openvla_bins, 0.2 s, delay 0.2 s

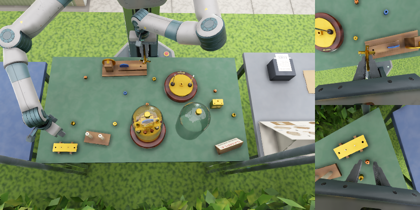R -504 137 1154, -3 34 94, -84 -52 16, 40. L -69 -272 1230, 1 41 91, -100 -1 2, 11. Base. Camera 1189, 3 -34 -94

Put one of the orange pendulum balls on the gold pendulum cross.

128 128 128 128 128 128 80 158 135 111 144 142 146 0 128 128 128
